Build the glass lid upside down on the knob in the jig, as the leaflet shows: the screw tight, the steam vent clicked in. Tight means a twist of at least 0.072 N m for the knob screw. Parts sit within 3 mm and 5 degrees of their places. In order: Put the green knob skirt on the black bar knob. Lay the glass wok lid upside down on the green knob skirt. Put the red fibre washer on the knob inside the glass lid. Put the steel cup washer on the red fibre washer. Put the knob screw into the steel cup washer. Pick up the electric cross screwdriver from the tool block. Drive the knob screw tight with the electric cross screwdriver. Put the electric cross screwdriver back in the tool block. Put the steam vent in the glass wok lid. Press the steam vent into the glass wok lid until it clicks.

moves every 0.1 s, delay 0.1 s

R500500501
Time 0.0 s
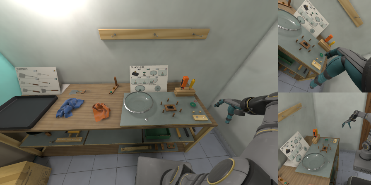C542 R604597318500600500512500599080t513490603i518589604m503590605e539550247

R500497501
R500490501e500491500
R501482501e500482500
R501478500e500476500
R501481500e500478500
hold
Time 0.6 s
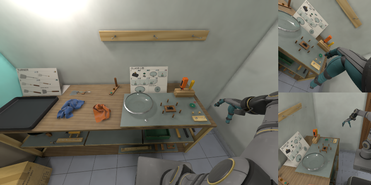C541 R602593320500600500510500599080t513490603i518589604m503590605e539546249

hold
hold
hold
B503498501
B510491506
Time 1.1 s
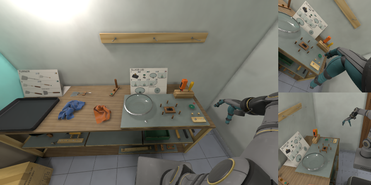C541 R602596319500600500510500599080t513490603i518589604m503590605e538549248

B521481512
B532472517
B540466521
B545462525
B546461526
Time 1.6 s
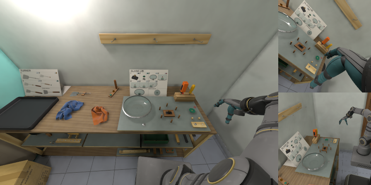C541 R602596328500600500509500600080t513490603i518589604m503590605e542549258

B544462524
B539466521
B532473518
R499499500 B522482512
B510491506
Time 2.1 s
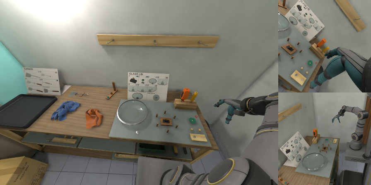C542 R605596322500600500510500600080t513490603i518589604m503590605e542549250

hold
hold
hold
hold
hold
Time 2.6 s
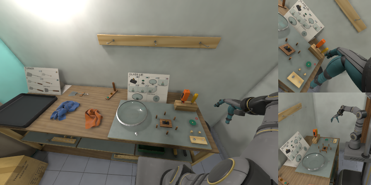C542 R606596316500600500510500599080t513490603i518589604m503590605e543549244

hold
hold
hold
Ri501500500m501500500
Ri502500500m502500500
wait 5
R502511507500498500500t500504501i500492501m500495500
R504523514500495500500
R507537523500492500500t500504501m500495500
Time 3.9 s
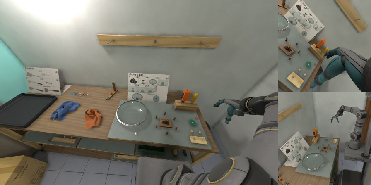C542 R607599317500600500508500600079t513493604i520582605m505586605e544549245

R509546529500490500500t500506500i500497500m500495500
R510552532500488500500m500495500
R510555533500488500500t500505501i500498500m500498500
R510555533500488500500t500514501i500493501m500493500
R510555533500488500500t500501500i501500500m500499500
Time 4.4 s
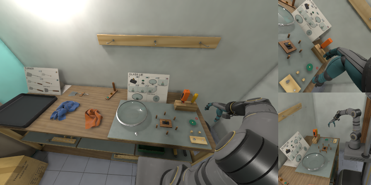C542 R610619330500600500492500600065t513501605i520578606m505580605e556550259

R509555533501488499500t500498499i500502500
R509555533501488499500
R509555533501488500500
R510555532500488500500
R509556530500490500500
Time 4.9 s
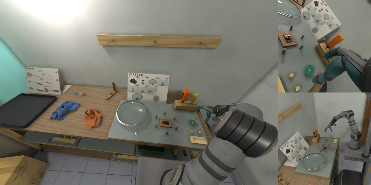C542 R614643343500600499474501597067t513499604i520579606m505580605e570559276

R508557526501492499500
R505555518501495499500
R503551510
R501541504
R500530502
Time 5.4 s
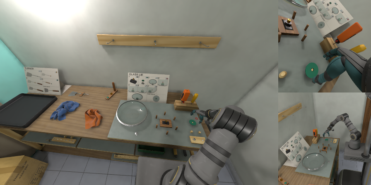C542 R616665350500600500467500594067t513499604i520579606m505580605e580571286

R500518501
hold
hold
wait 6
R501504499
R501509499
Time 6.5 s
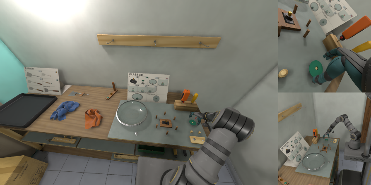C542 R616669350501600500467500594067t513499604i520579606m505580605e582573287

R500514499500500501500
R500516499
R500514500
R500511500
hold
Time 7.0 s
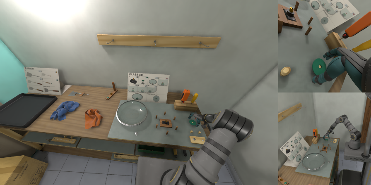C542 R616675350500600500467500594067t513499604i520579606m505580605e584576288

hold
hold
Rt500504500i500499500m500497500
Rt500506500i500496500m500495500
Rt500506500m500495500
Rt500506500i500497500m500495500
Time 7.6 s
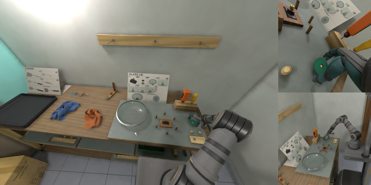C542 R616676350500600500467500594061t513503604i520577606m505576605e585577288

Rt500506500i500496500m500495500
Rt500505500m500495500
Rt500505500i500496500m500495500
Rt500499500i500496500m501500500
Rt500499500
Ri501500500
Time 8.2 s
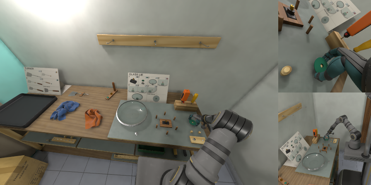C542 R616676350500600500467500594050t513508604i520571606m506571605e585577288

Rt500506500m500497500
Rt500510500i500498500m499495500
Rt500512499i499495500m499494499
hold
Rt500511499i499495500m500493499
hold
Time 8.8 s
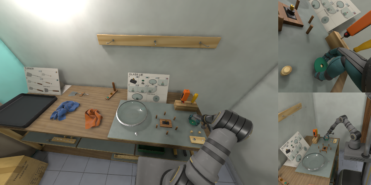C542 R616676350500600500467500594047t513510605i520570606m505570605e585577288

hold
R500493500
R500485500500499500500
R500473500500497500500
R497463500500495500500
R484459500500490500500
R466460500500486500500
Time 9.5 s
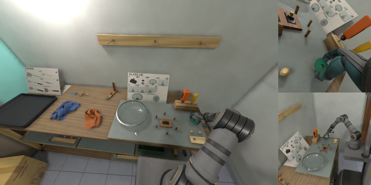C542 R616667350500600500464500593047t513510605i520570606m505570605e581571286

R449471500500483500500
R438483500500481500500
R433493500500481500500
R431497500500480501500
R431498499499481501500
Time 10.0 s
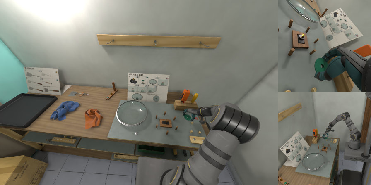C542 R594658350501600501442500581047t513510605i520570606m505570605e571562282

R432499499499481501500
R436499500499482500500
R442499500500484500500
R454499500500487500500
R467499500500491501500
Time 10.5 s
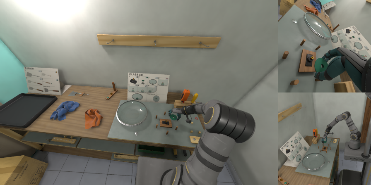C542 R566657350500600500423500563047t513510605i520570606m505570605e564559281

R481499500500494501500
Rt499511499i500496500
R498500500
hold
hold
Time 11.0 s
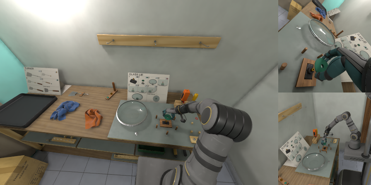C542 R560657349500600500419500558047t512510605i520569606m505570605e563559281

hold
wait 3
R500506500
R500513499
R499521499501500500500
R499524499501500501500
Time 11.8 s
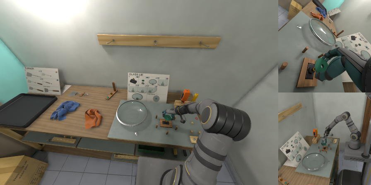C542 R560661349500600500419500558047t512510605i520569606m505570605e564560283

R500521499
R500516499
R500509500501500500500
hold
hold
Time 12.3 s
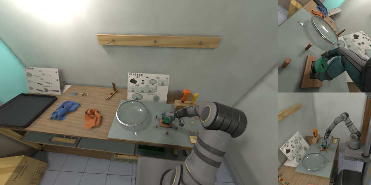C542 R559667349499600502419498558047t512510605i520569606m505570605e567563286

hold
R501500500
R501501500t501511499
R501503500500501501500
R500504500e499502504
R500505500
R500505500
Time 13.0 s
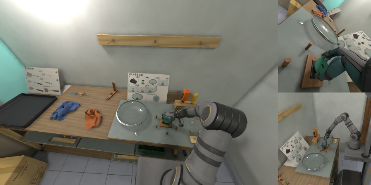C542 R560668349498600502419497559047t512510605i520569606m505570605e567563287

R501506500
R501506500
R500506500
R500506500
R500505500
